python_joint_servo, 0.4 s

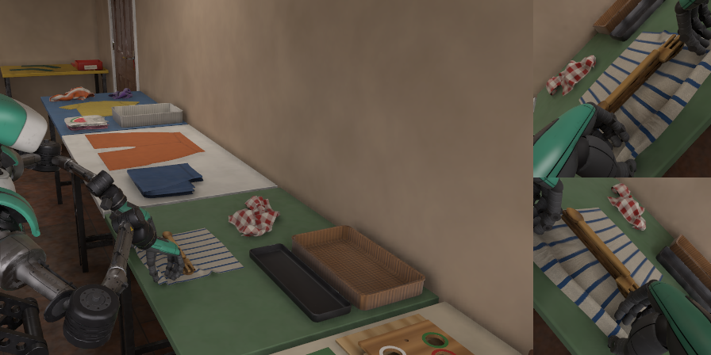R joints 67 56 -60 131 45 -78 53, 478 -116 15, -1 1 -100, 97 26 -1, 22, tips 15 27 125, 21 64 125, 4 64 125, -13 63 122, -28 66 109. L joints 92 56 -87 131 48 -73 67, 471 97 15, -1 0 -100, -97 24 1, 24, tips 14 -25 125, 21 -65 125, 4 -64 125, -12 -64 122, -28 -66 109. Torso joints 150. Base. Camera 105 -1391 768, 45 83 -33, 88 -47 3
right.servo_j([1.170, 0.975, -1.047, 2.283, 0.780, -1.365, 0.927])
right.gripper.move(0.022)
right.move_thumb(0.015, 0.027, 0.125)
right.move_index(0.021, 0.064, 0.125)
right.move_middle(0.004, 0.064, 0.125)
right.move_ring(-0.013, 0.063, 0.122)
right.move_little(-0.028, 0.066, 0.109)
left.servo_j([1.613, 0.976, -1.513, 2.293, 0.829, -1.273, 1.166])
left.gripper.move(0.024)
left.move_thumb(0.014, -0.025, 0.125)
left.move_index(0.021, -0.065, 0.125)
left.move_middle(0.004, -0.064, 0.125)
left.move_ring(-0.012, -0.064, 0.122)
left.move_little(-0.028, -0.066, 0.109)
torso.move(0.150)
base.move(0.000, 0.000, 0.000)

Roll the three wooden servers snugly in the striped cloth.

right.servo_j([1.165, 0.963, -1.053, 2.261, 0.760, -1.346, 0.921])
right.gripper.move(0.004)
right.move_thumb(0.015, 0.036, 0.124)
right.move_index(0.021, 0.055, 0.126)
right.move_middle(0.004, 0.055, 0.125)
right.move_ring(-0.013, 0.053, 0.122)
right.move_little(-0.027, 0.057, 0.109)
left.servo_j([1.607, 0.961, -1.518, 2.265, 0.816, -1.262, 1.158])
left.gripper.move(0.008)
left.move_thumb(0.015, -0.035, 0.124)
left.move_index(0.021, -0.058, 0.125)
left.move_middle(0.004, -0.056, 0.125)
left.move_ring(-0.012, -0.056, 0.122)
left.move_little(-0.028, -0.057, 0.109)
